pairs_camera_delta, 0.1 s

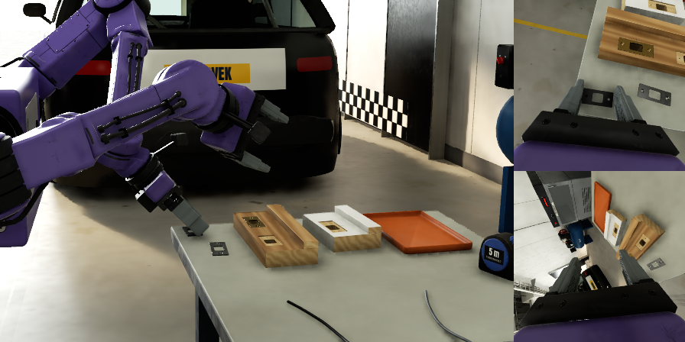R 18 -46 1322, 55 30 78, -35 93 -10, 71. L -114 95 1590, 64 68 35, 27 22 -94, 56. Camera 1316, 1 -97 -22

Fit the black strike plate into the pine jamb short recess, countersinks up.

R: position x=+0 y=+0 z=+0 | L: position x=+0 y=-5 z=-1 rotation rx=+0.2 ry=-0.1 rz=+0.1 grip=-10
